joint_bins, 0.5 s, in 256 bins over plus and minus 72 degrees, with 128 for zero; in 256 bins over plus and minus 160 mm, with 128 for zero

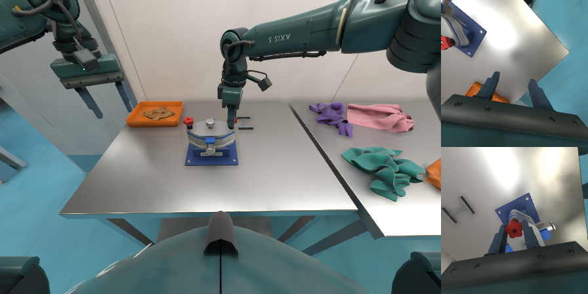R joints 119 8 -122 72 -53 77 153, 522 -38 155, 0 0 -100, -98 21 0, 31. L joints 111 53 -90 95 -76 106 -110, 458 284 232, -1 0 -100, -46 89 1, 60. Torso joints 365. Base. Head 0 45. Camera 111 0 436, 71 0 -70, 0 -100 0

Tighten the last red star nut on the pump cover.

126 129 131 128 125 130 111 98 128 128 128 128 128 128 128 140 128 128 128 128 128 128
